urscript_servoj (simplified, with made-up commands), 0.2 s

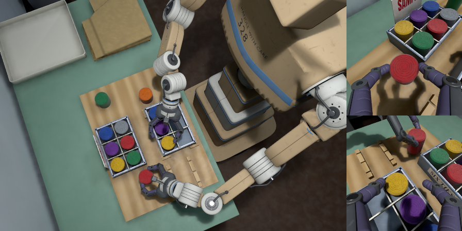R joints 38 4 -57 81 -34 -46 139, 454 78 112, 45 54 -71, 77 -64 0, 70, tips 0 -44 146, 0 43 146. L joints 39 9 4 48 -58 -39 90, 579 182 92, 48 -54 -69, -75 -66 0, 50, tips 0 33 146, 0 -33 146. Torso joints 613. Base. Camera 510 270 1315, -10 -20 -97, -89 45 0
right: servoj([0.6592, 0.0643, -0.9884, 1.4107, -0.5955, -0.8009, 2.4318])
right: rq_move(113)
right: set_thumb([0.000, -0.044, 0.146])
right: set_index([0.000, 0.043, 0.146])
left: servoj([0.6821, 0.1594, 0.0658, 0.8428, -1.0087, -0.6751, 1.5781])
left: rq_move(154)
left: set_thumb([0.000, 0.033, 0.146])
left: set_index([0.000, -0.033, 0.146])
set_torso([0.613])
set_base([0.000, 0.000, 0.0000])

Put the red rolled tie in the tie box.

right: servoj([0.6646, 0.1539, -0.9416, 1.4351, -0.6396, -0.7439, 2.4530])
right: rq_move(111)
right: set_index([0.000, 0.044, 0.146])
left: servoj([0.6532, 0.1396, 0.1170, 1.0630, -1.1747, -0.7993, 1.7805])
left: rq_move(184)
left: set_thumb([0.000, 0.020, 0.143])
left: set_index([0.000, -0.012, 0.141])
set_base([0.000, 0.000, -0.0002])
